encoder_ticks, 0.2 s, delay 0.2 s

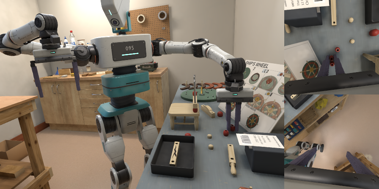R joints 27 105 -6 127 -65 99 -146, 285 -389 246, 0 0 -100, 0 -100 0, 128. L joints 88 18 -107 43 -78 76 -20, 625 216 24, 0 0 -100, -70 -72 0, 19. Torso joints 365. Base. Camera 1090 -437 392, -86 44 -25, 48 87 -9
2359,3248,1982,3492,1303,3172,390,128,3046,2252,827,2541,1159,2915,1823,19,365,0,0,2048

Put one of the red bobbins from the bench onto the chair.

2360,3247,1981,3492,1303,3173,390,128,3172,2285,824,2634,1199,3003,1871,0,365,0,0,2048
